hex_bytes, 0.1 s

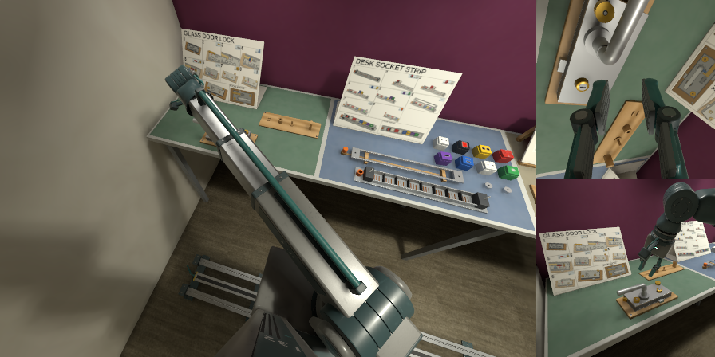R -229 590 642, 10 91 40, -22 -37 90, 30. Camera 1642, 0 86 50, 100 0 0

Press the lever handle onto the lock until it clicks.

7FF81C80E8F983B932AFE
